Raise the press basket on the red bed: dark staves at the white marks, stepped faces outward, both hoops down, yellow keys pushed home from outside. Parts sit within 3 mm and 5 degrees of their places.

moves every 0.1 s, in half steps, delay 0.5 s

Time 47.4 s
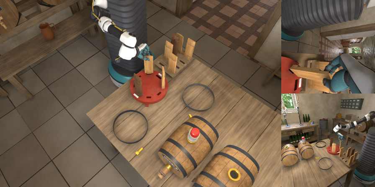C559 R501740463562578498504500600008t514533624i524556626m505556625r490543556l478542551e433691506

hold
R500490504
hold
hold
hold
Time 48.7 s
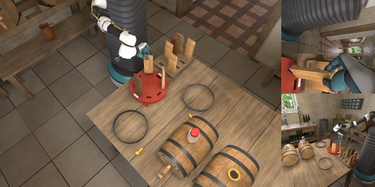C559 R501738463562579498504500600008t515534624i524557626m506557625r490543556l478542551e432690506

hold
R499498503500494500500
R502502504500490500500
R503506505
R502508504498496501500
R499510503
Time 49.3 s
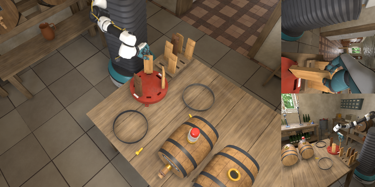C559 R501738463562579498504500600008t515534624i524557626m506557625r490543556l478542551e432690506

R499510503
R498506505
hold
hold
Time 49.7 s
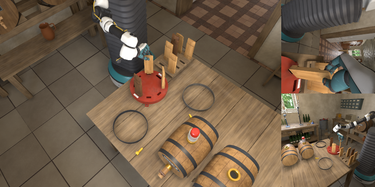C559 R502740463562579501499500600008t515534624i524557626m506557625r490543556l478542551e435691506

R499496503
hold
hold
R499500498502500499500
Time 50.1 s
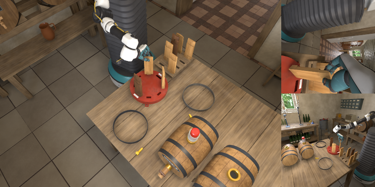C559 R502742463562579501499500600008t515534624i524557626m506557625r490543556l478542551e437691506

R500506496504500500500
R500510496504500500500
R501508497504500500500
R500504500503500501500
hold
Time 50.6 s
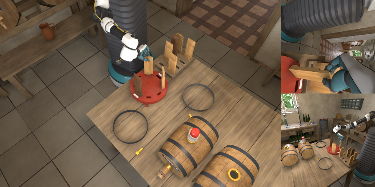C559 R502742463562579501499500600008t515534624i524557626m506557625r490543556l478542551e437692506

hold
Rt502513496i498493498m500495498
Rt501504499i499497499m500498499
Rt500499500i500501500m500501500
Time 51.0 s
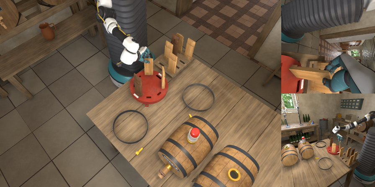C559 R502745461562579503499497600008t515534624i524557626m506557625r490543556l478542551e442691506

Rt500497500i500503500m500503500
Rt500495500i500505500m500505500
Rt500491500i500511499m500510500r500498504l500498504
Rt500496500i500508499m500507500r500499504l500499503
Ri500504499r500498507l501498505
Rr500500504l500500503
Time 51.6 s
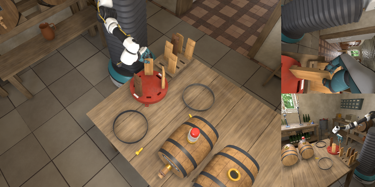C559 R502745462561579504499496600011t515532624i524558626m506558626r490543556l478542551e443690506

Rr500500503l500500503
R500492504r500500502l500500502
R500484504r500500502
R499472503l501500501
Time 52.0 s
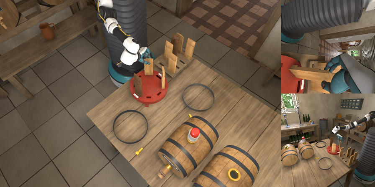C559 R502745461561579503499496600027t515526624i524567625m506567626r490542560l478541554e443690506

R497460504r500499501l501500501
R500452504r500499501
R510446511500504500500l500499501
R524446517498508501500
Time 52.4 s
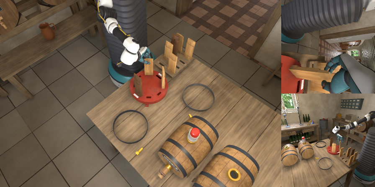C559 R502745462561579504499496600026t515526624i524567625m506567626r490541564l478540558e443690506

R555460533496518502500
R582478553494526501500
R597490570495534498500
R596492575495536498500
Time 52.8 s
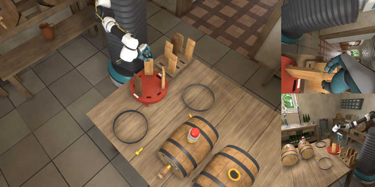C559 R502738462561579503499497600026t515526624i524567625m506567626r490540566l479540559e440689505

R590488578494538496500
R585484581493538495500
R576484581495538494500
R570486581496540491500
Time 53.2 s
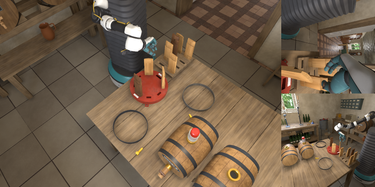C559 R514731468560580493512500599026t515526624i524567625m506567626r490540566l478539559e435692507

R562486581496538491500
R559484582495538489500
R554482578496538488500
R546488573496536488500
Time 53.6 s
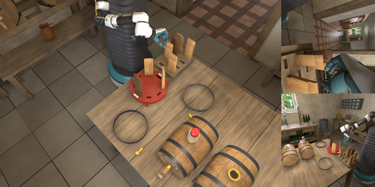C559 R531729482557578474537503593026t515526624i524567625m506567626r490540566l478539559e434702515

R529506553498528492500
R513528531498518496500
R504540512
R502538504
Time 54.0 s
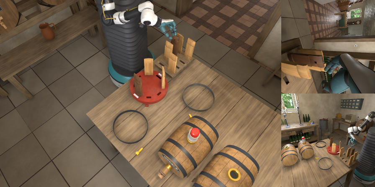C559 R543727497553573458560502580026t515526624i524567625m506567626r490540566l478539559e442716533

R501522502
hold
R502498504
hold
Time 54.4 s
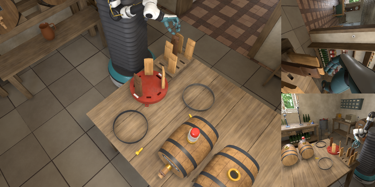C559 R548729506549571449573499569026t515526624i524567625m506567626r490540566l478539559e452724556

hold
hold
hold
R500498500
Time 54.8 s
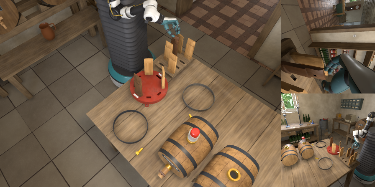C559 R548734506549570449573500569026t515526624i524567625m506567626r490540566l478539559e451724558

hold
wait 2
R502510504t500505500i500496500m500494499
R502524504
R502528504i500496500m500495500
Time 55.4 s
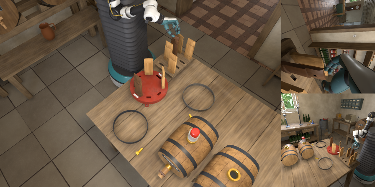C559 R548734506549570449573500569026t515526624i524567625m506567626r490540566l478539559e451724558

R501522502t500504500i500496500m500496500
R501510502t500504500i500496500m500496500
Rt500504500i500496500m500495500
Rt500499500i500495500m501500500
Ri500495500m500501500
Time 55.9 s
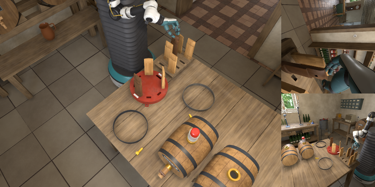C559 R548735506549570448573500569021t515529624i524565625m506564625r490540566l478539559e451724559

Rt501505499i499499500m500497499
R499496503t501514497i499498499m500494498r500500498l501500498
R499490503t502519494i498495497m500492496r500500497
R501480502t502518494i499493497m499491496r500500497l501500497
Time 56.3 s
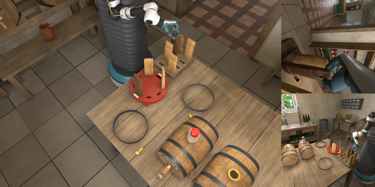C559 R549739506549570449573500569011t515533625i524559625m506559626r490540566l478539559e450725559

R501468502t502518494i499491497m499490496r500500497
R501460502t501517494r500500497l501500498
R500452504i498491497r500500497l500500498
R502444504501502502500r500500497l500500498
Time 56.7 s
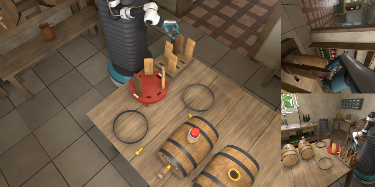C559 R548739506549570449573500569010t515534625i524558626m506558625r490540565l479539559e450725559

R501428502
R500416500502506499500r500501498l500501498
R496396497504510498500
R494388496506516499500
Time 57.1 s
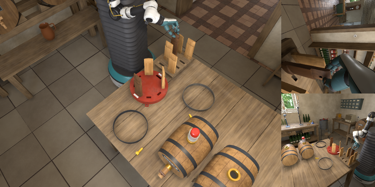C559 R548735506549570449573500569008t515535624i524558625m507558626r490540561l479539556e451724559

R485382492506520499500r499501499l500501499
R477382489506526499500
R465388479504530500500
R454398471503534501500r500501499l500501499
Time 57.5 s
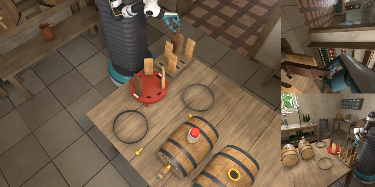C559 R548724506548571448573500568008t515535624i524558625m507557626r490540559l479539554e456723556

R446416458500538504500
R440436447498538505500
R437452440496540506500
R436464438495540507500
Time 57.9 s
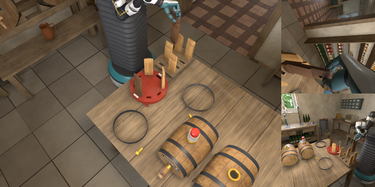C559 R546701504542573445582496557008t515535624i524558625m507557626r490541557l478541552e465719550

R438474439495540507500
R439480441495538507500
R440486438496540504500
R438492435495540503500
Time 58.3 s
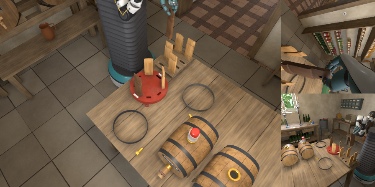C559 R535684495526574438593497536008t515535624i524558625m507557626r490542556l478542551e470713541

R438502430493540504500
R437510427491538504500
R438518424490536503500
R442520428489532501500
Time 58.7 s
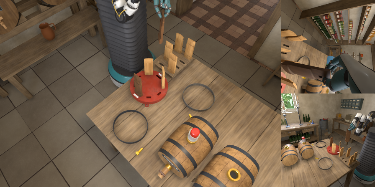C559 R522679482505573432599502510008t515535624i524558625m507557626r490542556l478542551e465709531

R451518442489526501500
R464512460492518502500
R484504481
R496498496498504501500
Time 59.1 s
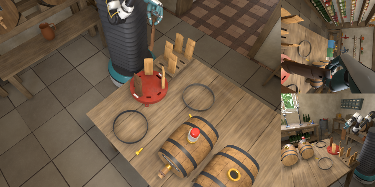C559 R511679470487571430599504486008t515535624i524558625m507557626r490542556l478542551e453707522

hold
hold
hold
hold
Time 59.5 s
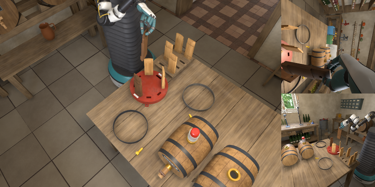C559 R498684455471566430594503465008t515535624i524558625m507557626r490542556l478542551e438704517

hold
Rt500517494i499492497m499490495r500501499 B503503497
B508508493
B515514487
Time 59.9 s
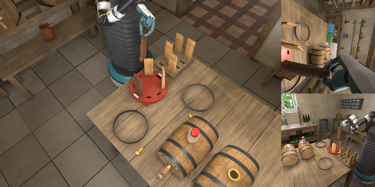C559 R498684454470565430593503463008t515535624i524558625m507557626r490542556l478542551e437703516

B521520483
B527526477
B532531473
B537536468
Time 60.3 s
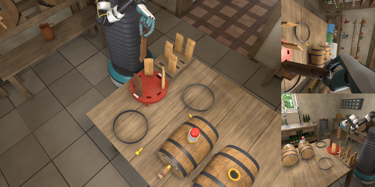C559 R497684454470565430593503463008t515535624i524558625m507557626r490542556l478542551e437703517

B542540465
B545543462
B549545459
B551547457
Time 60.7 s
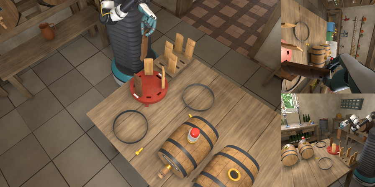C559 R500684455467565432591503459008t515535624i524558625m507557626r490543556l478542551e444704521

B553549455
B554550455
B554550455
B554550455
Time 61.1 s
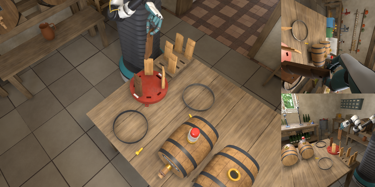C559 R507684457460565435586503450008t515535624i524558625m507557626r490543556l478542551e457703527

B552548456
B549546458
B548544460
B543540463
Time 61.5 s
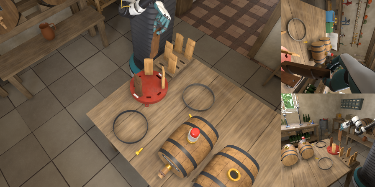C559 R516684458452565441579503439008t515535624i524558625m507557626r490543556l478542551e475703534

B539537467
B535533470
B530528475
B524523479
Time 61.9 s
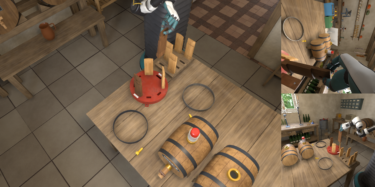C559 R525684457445565448571504430008t515535624i524558625m507557626r490543556l478542551e493703539

B517518485
B511511490
B506505495
B503502498
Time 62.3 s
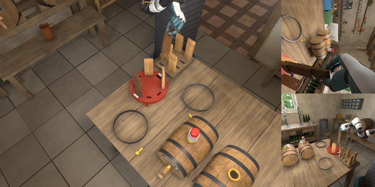C559 R532684456440565454564504423008t515535624i524558625m507557625r490543556l478542551e507703540

B505504497
B509507493
B514510489
B519513485
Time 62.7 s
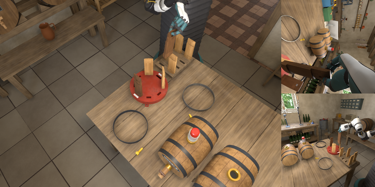C559 R535684455438565457560504420008t515535624i524558625m507557626r490543556l478542551e514703541

B524517482
Rm499489494 B528519479
B532522476
B536524473
